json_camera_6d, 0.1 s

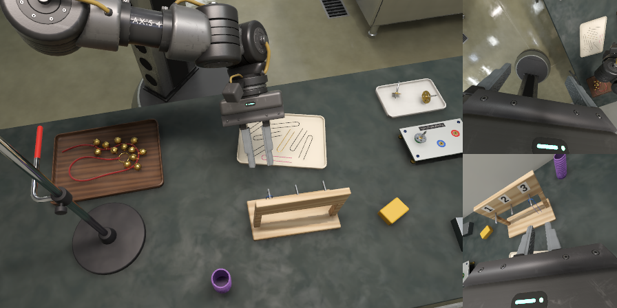R 55 10 656, 17 97 19, -97 14 18, 22. L 187 -478 581, 2 48 87, -57 73 -39, 110. Camera 669, -2 -48 -87
{"right": {"position": [0.055, 0.010, 0.656], "rotation": [-0.145, 0.219, -0.965, -0.975, 0.135, 0.177], "gripper": 0.022}, "left": {"position": [0.187, -0.478, 0.581], "rotation": [0.824, 0.486, -0.291, -0.566, 0.728, -0.387], "gripper": 0.110}}

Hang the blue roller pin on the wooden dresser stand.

{"right": {"position": [0.055, 0.019, 0.660], "rotation": [0.010, 0.055, -0.998, -0.991, 0.137, -0.003], "gripper": 0.022}, "left": {"position": [0.187, -0.478, 0.582], "rotation": [0.824, 0.486, -0.291, -0.566, 0.727, -0.388], "gripper": 0.110}}
